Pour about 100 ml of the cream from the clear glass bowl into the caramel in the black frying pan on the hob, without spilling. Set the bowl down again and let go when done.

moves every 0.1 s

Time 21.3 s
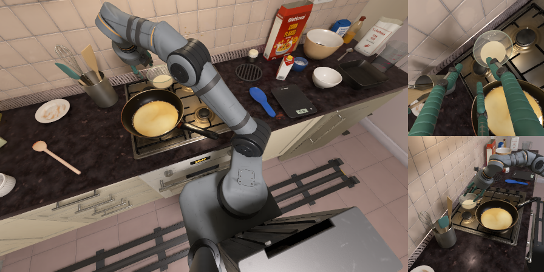C559 R430613413484582555590490542070e493562344

hold
hold
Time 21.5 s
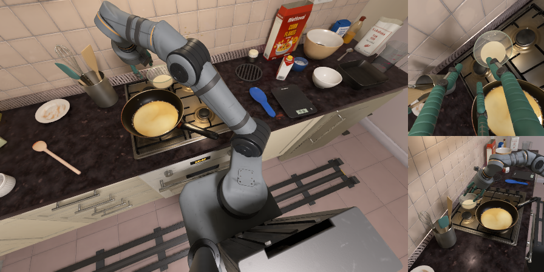C559 R430613413484582555590490542070e493562344

hold
hold
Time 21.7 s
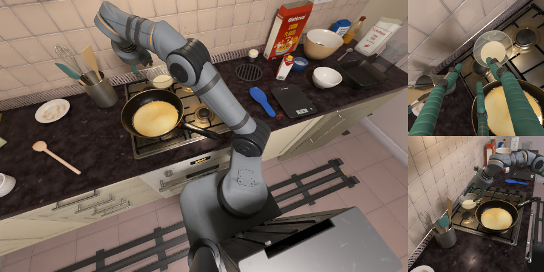C559 R430613413484582555590490542070e493562344

hold
hold
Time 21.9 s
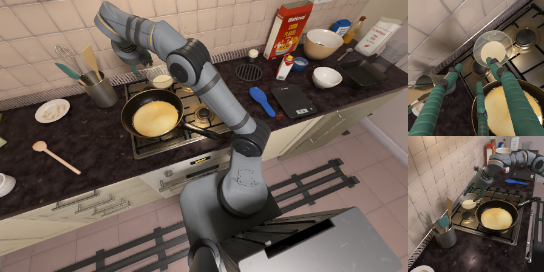C559 R430613413484582555590490542069e493562344

hold
hold
